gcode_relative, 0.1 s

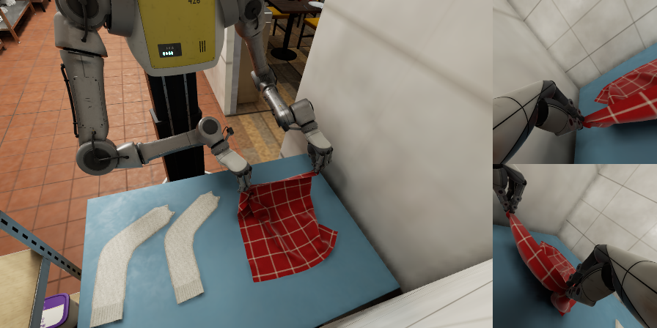R 473 67 970, 33 10 -94, 89 29 35, 0, tips 17 39 135, 25 53 135, 6 52 136, -11 51 132. L 517 368 972, 35 2 -94, -94 -6 -35, 0, tips 18 -47 135, 26 -55 136, 7 -50 135, -11 -52 132. Base. Camera 872 -219 1642, -54 38 -75, 48 87 10

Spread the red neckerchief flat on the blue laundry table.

T1 G91 G1 X-14.0 Y3.7 Z-10.9 A0.4 B-0.2 C-0.1 S0.0
T2 G91 G1 X-13.0 Y3.8 Z-11.1 A0.2 B-0.5 C-0.3 S0.0
